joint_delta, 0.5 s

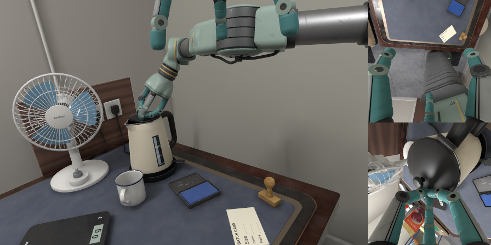R joints 94 5 104 55 91 86 -62, 716 -458 231, 58 13 -80, -72 54 -44, 1, tips 0 -11 147, 4 1 143, -10 4 146. L joints 123 -2 -88 71 -104 126 -58, 444 -71 463, 0 0 -100, 0 -100 0, 142, tips 0 82 147, 71 -41 147, -71 -41 147. Torso joints 373. Camera 439 252 462, 19 -92 -34, -98 -16 -11

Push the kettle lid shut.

R490505500481503492514512t500501500i514512508m502504501 L499497495489500501491500
